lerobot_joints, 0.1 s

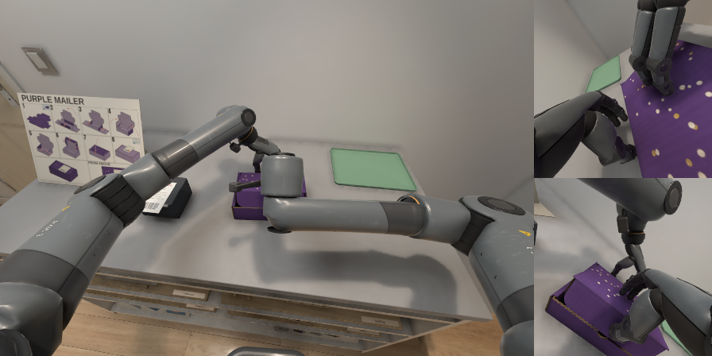R joints 60 42 -70 126 27 -92 87, 508 14 956, 10 0 -99, 99 6 10, 57, tips 17 15 124, 27 87 125, 6 90 124, -16 82 121. L joints 61 33 -49 72 91 -70 -37, 641 26 900, -8 -1 -100, -19 98 0, 44, tips 17 -16 124, 26 -77 125, 6 -77 125, -15 -78 121. Torso joints 630. Base. Camera 128 3 1387, 70 4 -71, 5 -100 0
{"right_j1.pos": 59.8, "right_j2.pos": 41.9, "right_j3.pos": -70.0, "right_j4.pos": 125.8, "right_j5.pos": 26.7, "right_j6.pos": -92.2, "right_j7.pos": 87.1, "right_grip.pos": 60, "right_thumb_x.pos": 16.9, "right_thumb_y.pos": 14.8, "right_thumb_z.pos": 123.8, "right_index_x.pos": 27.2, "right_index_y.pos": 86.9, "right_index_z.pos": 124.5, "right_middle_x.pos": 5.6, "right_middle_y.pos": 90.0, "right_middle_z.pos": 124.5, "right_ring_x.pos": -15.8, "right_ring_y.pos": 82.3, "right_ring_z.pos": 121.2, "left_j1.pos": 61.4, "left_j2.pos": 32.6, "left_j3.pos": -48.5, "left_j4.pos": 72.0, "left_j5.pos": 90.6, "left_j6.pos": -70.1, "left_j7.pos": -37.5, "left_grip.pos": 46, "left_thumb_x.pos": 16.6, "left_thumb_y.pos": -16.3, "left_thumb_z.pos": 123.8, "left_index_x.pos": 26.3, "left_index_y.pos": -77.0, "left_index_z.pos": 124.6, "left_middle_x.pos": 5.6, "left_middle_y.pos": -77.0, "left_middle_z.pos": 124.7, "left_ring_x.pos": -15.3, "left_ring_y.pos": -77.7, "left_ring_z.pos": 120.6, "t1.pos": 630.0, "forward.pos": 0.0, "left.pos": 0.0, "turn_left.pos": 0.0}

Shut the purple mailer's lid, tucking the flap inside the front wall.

{"right_j1.pos": 59.6, "right_j2.pos": 41.2, "right_j3.pos": -70.1, "right_j4.pos": 124.5, "right_j5.pos": 28.3, "right_j6.pos": -91.8, "right_j7.pos": 86.4, "right_grip.pos": 44, "right_thumb_x.pos": 17.0, "right_thumb_y.pos": 19.0, "right_thumb_z.pos": 123.5, "right_index_x.pos": 27.1, "right_index_y.pos": 81.7, "right_index_z.pos": 125.0, "right_middle_x.pos": 5.6, "right_middle_y.pos": 86.0, "right_middle_z.pos": 124.7, "right_ring_x.pos": -15.7, "right_ring_y.pos": 81.2, "right_ring_z.pos": 121.2, "left_j1.pos": 61.7, "left_j2.pos": 32.2, "left_j3.pos": -48.5, "left_j4.pos": 70.9, "left_j5.pos": 90.9, "left_j6.pos": -70.3, "left_j7.pos": -38.1, "left_grip.pos": 46, "left_thumb_x.pos": 16.4, "left_thumb_y.pos": -16.3, "left_thumb_z.pos": 123.8, "left_index_x.pos": 26.0, "left_index_y.pos": -76.3, "left_index_z.pos": 124.6, "left_middle_x.pos": 5.6, "left_middle_y.pos": -77.7, "left_middle_z.pos": 124.6, "left_ring_x.pos": -15.2, "left_ring_y.pos": -77.0, "left_ring_z.pos": 120.5, "t1.pos": 629.2, "forward.pos": 0.0, "left.pos": 0.0, "turn_left.pos": 0.0}
